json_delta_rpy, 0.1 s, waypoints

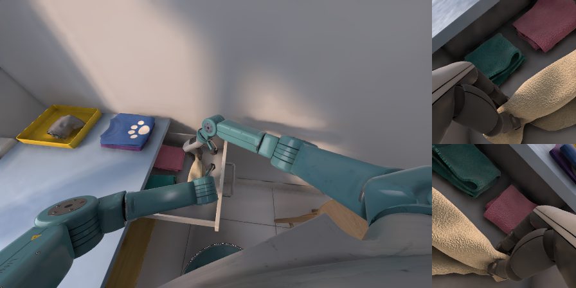R 558 -61 622, -8 -6 -99, 40 91 -9, 6, tips 14 29 126, 21 49 125, 4 51 127. L 402 3 622, 8 -20 -98, -44 -89 14, 5, tips 16 -31 126, 20 -51 126, 5 -50 126. Base. Head -20 54. Camera 181 -25 1247, 55 -20 -81, -34 -94 0

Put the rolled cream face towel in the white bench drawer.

{"right": {"position": {"x": -0.9, "y": -2.6, "z": 20.8}, "rotation": {"roll": 0.3, "pitch": 0.2, "yaw": 0.1}, "grip": 0.00, "thumb": {"thumb_x": 2.2, "thumb_y": 20.3, "thumb_z": -5.3}, "index": {"index_x": -0.2, "index_y": -8.4, "index_z": -3.1}, "middle": {"middle_x": 0.1, "middle_y": -8.1, "middle_z": -4.2}}, "left": {"position": {"x": -0.2, "y": -0.1, "z": 15.6}, "rotation": {"roll": 0.3, "pitch": -0.4, "yaw": -0.2}, "grip": 0.00, "thumb": {"thumb_x": 0.5, "thumb_y": -18.5, "thumb_z": -5.1}, "index": {"index_x": 0.0, "index_y": 11.3, "index_z": -4.0}, "middle": {"middle_x": 0.2, "middle_y": 7.1, "middle_z": -3.7}}, "head": {"pan": 0.5, "tilt": -0.3}}
